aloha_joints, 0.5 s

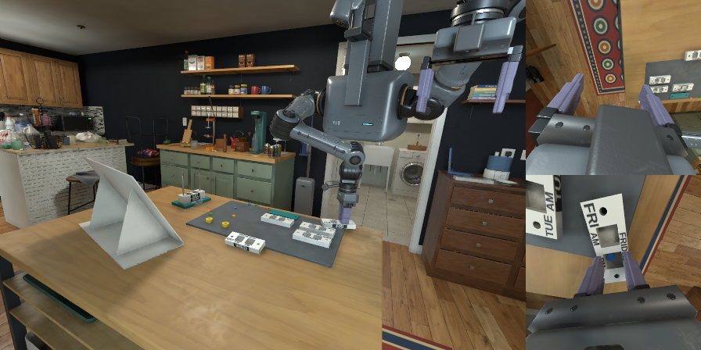R joints 74 -11 -120 113 -71 -25 83, 165 46 40, 0 1 -100, -75 -66 -1, 34. L joints 141 32 -143 76 -83 44 117, 542 374 470, 0 0 -100, 0 -100 0, 94. Torso joints 777. Base. Camera 1086 425 432, -72 -66 -23, -68 73 5
[2.466, 0.560, -2.491, 1.330, -1.455, 0.776, 2.034, 1.00, 1.289, -0.194, -2.088, 1.973, -1.244, -0.439, 1.448, 0.36, 0.777, 0.000, 0.000, 0.000]

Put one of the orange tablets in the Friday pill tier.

[2.466, 0.560, -2.491, 1.330, -1.455, 0.776, 2.034, 1.00, 1.335, -0.080, -2.086, 2.094, -1.245, -0.455, 1.440, 0.36, 0.777, 0.000, 0.000, 0.000]
